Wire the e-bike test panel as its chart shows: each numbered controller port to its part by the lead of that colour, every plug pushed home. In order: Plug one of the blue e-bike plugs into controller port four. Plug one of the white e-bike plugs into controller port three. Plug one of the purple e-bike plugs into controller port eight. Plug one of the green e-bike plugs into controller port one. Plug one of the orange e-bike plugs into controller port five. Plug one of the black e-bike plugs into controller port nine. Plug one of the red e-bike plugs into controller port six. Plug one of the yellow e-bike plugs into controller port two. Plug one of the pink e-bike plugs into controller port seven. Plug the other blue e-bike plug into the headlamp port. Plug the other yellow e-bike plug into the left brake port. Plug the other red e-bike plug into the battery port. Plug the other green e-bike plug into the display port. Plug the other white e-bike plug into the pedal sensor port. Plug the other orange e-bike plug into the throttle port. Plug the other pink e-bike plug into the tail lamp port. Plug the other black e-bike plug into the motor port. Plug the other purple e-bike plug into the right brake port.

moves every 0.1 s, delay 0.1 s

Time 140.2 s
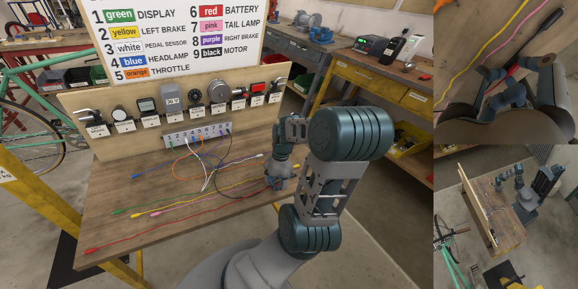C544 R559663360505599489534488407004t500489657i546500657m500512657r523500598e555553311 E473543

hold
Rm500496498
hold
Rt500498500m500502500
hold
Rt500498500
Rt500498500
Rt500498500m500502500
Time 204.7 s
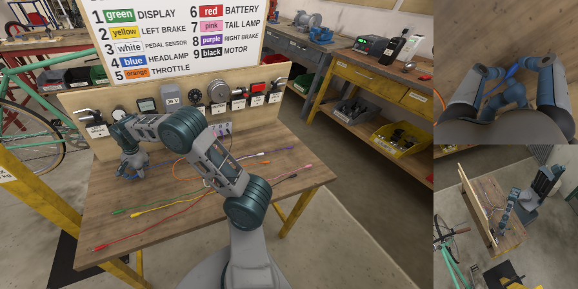C544 R414664378490599509448487584010t500486657i546500658m500515656r523500598e478573339 E473543

hold
hold
hold
R500500500499499501500
hold
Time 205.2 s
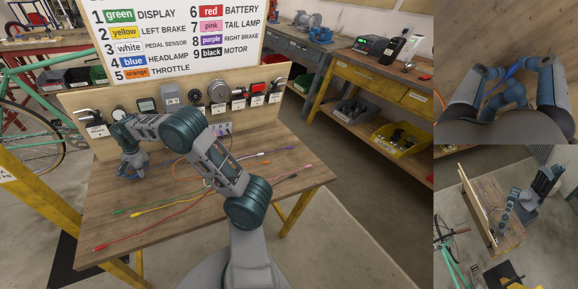C544 R414664378490599508448488584010t500486657i546500658m500515656r523500598e479573339 E473543

R501500500
hold
hold
hold
hold
hold
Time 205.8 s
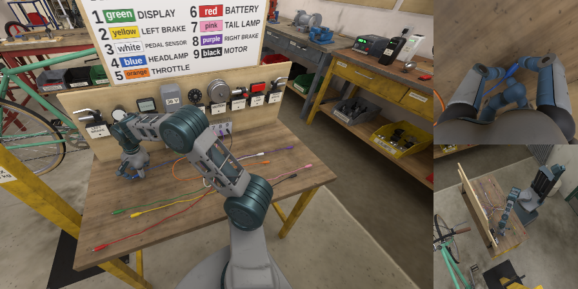C544 R414664378489599508447488584010t500486657i546500658m500515656r523500598e479572340 E473543

hold
Rt500502500m500498500
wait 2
Rt500502500
Rt500502500m500498500
Rt500503500
hold
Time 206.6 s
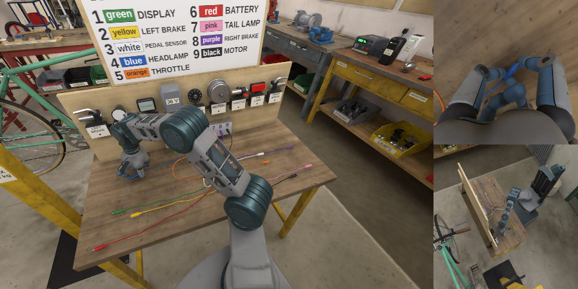C544 R414664378489599508447488584006t500488657i546500658m500513656r523500598e479572340 E473543

Rt500503499
Rt500504499
hold
Rt500502499
hold
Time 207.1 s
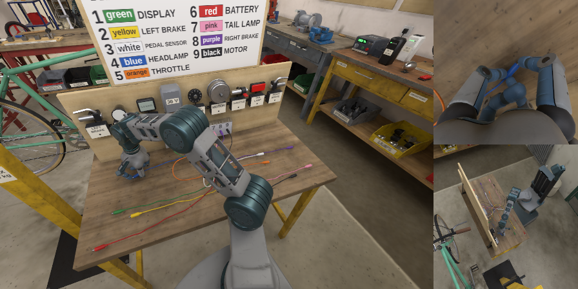C544 R414664378489599508447488584004t500491657i546500658m500513657r523500598e479572340 E473543

hold
Rt500498500m500502500
hold
Rt500498500
Rt500498500m500502501
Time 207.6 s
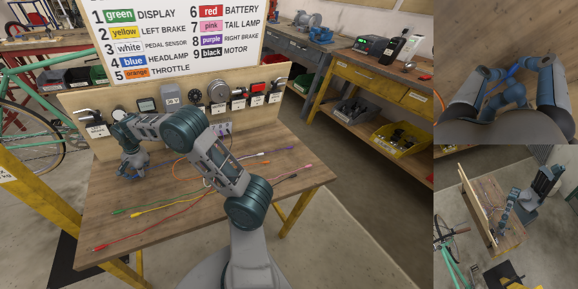C544 R414664378489599508447488584006t500489657i546500658m500514657r523500598e479572340 E473543

Rt500498500
Rt500498500
Rt500498500
Rt500498500
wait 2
R500500500501501499500
hold
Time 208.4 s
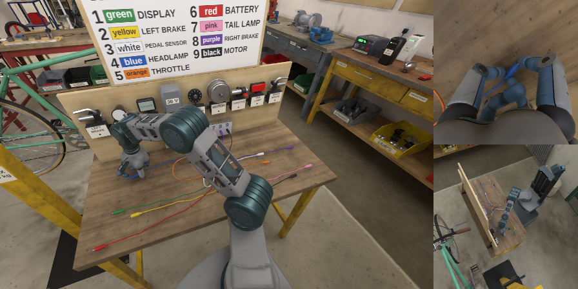C544 R414664378489599508447488584012t500485657i546500658m500516658r523500598e479572340 E473543

hold
hold
hold
Rt500502500m500497499
hold
